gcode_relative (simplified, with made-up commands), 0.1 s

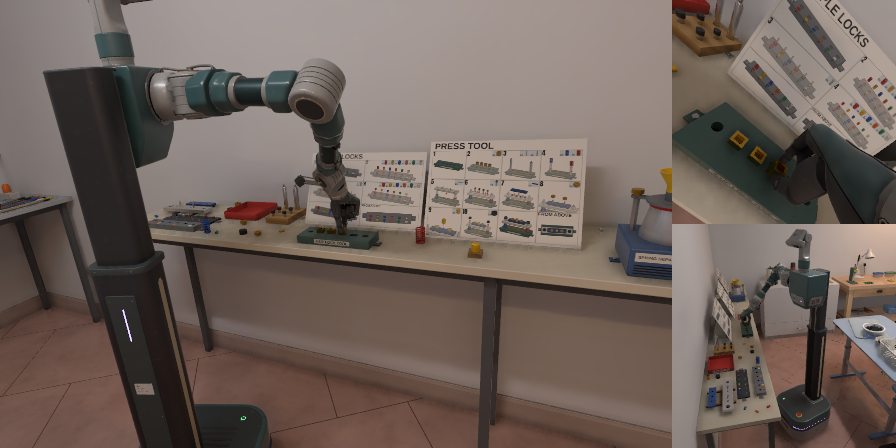R 270 -480 48, 0 -2 -100, 96 -26 0, 5, tips 16 32 124, 15 60 126, 6 45 63, -10 43 56, -22 42 50. Base. Camera -926 -598 457, 94 11 -31, 9 -99 -8

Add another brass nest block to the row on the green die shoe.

G91 G1 X0.0 Y0.0 Z-2.0 A0.2 B-0.2 C0.0 S0.0
